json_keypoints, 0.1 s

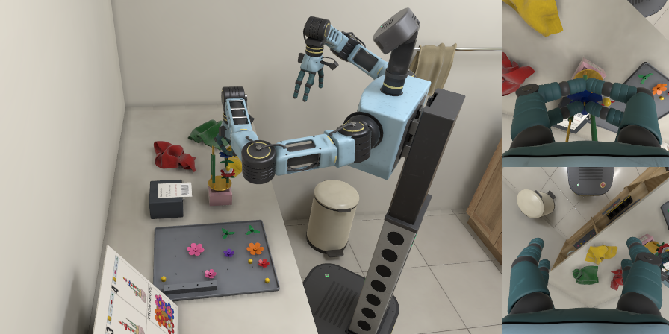R 345 -51 1189, 0 0 -100, 0 100 0, 112, tips 19 -66 131, 19 66 131, -19 66 131, -19 -66 131. L 481 234 1012, 0 1 -100, -95 32 0, 0, tips 19 6 108, 19 -5 107, -19 -10 109, -19 8 108. Base. Camera -180 1256 1855, 40 -70 -59, -85 -53 6
{"right": {"points": [344.7, -50.9, 1309.2, 344.5, -117.0, 1189.3, 344.5, 14.7, 1189.1], "thumb": [18.6, -65.8, 131.2], "index": [18.6, 65.7, 131.2], "middle": [-18.6, 65.7, 131.2], "ring": [-18.6, -65.7, 131.2]}, "left": {"points": [480.5, 233.4, 1131.7, 471.3, 237.3, 1011.7, 490.2, 230.8, 1011.7], "thumb": [18.6, 6.2, 107.6], "index": [18.6, -5.5, 107.5], "middle": [-18.6, -9.8, 108.9], "ring": [-18.6, 7.7, 107.9]}, "base": [0.0, 0.0, 0.000]}

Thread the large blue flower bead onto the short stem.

{"right": {"points": [344.6, -51.1, 1309.1, 344.5, -117.0, 1189.2, 344.5, 14.7, 1189.1]}, "left": {"points": [480.3, 233.5, 1125.1, 471.1, 237.4, 1005.1, 490.0, 230.9, 1005.1], "thumb": [18.6, 3.9, 105.9], "index": [18.6, -1.1, 104.6], "middle": [-18.6, -3.6, 104.9], "ring": [-18.6, 2.2, 104.0]}}
